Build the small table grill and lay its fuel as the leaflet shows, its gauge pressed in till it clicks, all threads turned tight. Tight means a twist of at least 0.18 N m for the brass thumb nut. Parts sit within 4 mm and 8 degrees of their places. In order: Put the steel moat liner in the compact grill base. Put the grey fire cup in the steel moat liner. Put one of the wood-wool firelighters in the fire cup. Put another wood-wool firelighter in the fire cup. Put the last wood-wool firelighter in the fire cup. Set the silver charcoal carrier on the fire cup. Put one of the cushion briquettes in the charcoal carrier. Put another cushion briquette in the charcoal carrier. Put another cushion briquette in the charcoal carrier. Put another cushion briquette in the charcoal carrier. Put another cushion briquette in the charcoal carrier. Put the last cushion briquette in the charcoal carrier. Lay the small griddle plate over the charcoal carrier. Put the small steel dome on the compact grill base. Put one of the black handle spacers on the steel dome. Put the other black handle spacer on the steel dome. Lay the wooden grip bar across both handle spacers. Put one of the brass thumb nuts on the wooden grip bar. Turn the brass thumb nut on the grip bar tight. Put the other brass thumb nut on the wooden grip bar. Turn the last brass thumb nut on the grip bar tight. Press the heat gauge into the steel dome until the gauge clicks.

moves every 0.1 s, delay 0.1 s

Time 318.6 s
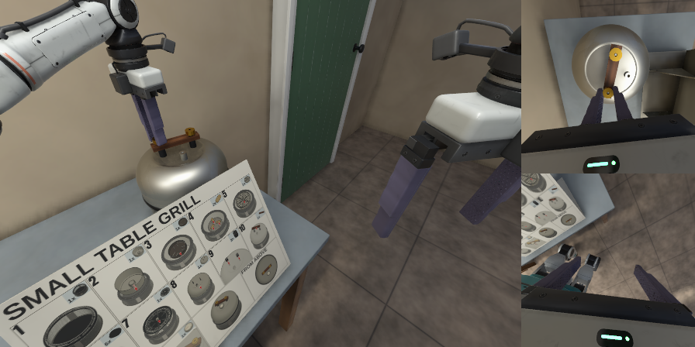C539 R558563297500600500599500516128e618505254 L435574370500600500573500432023e414526301

L501500500500553499500
L501500500500553500500
L500500500500552500500
L501500500500552500500
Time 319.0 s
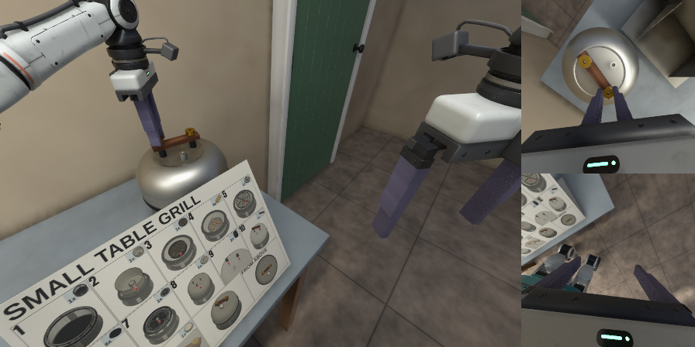C539 R558563297500600500599500516128e619505254 L435574370500600500503500400023e414526301

L500500500500553500500
L501500500500553500500e501496501
L501500500499552500500
L500500500499552500500
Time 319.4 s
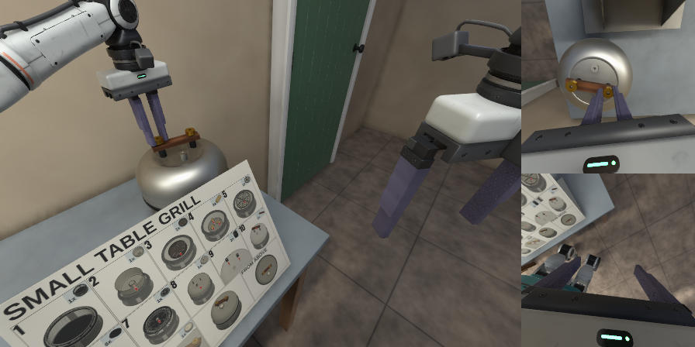C539 R558563297500600500599500516128e619505254 L436574370500600500432500427023e414526301

L500500500500553500500
L500500500500553500500
L500500500500549500511
L500499500500531500500
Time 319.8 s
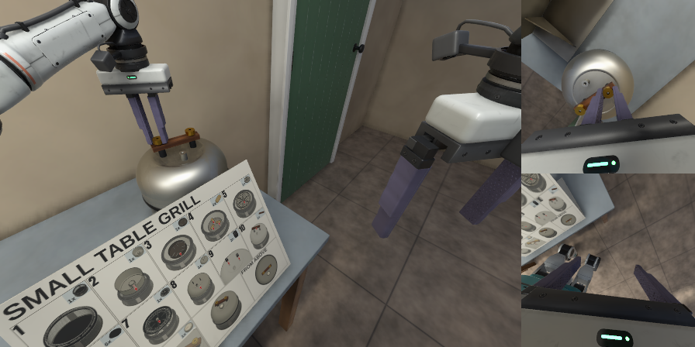C539 R558563297500600500599500516128e619505254 L436574370500600500400500496023e414526301

hold
hold
hold
hold
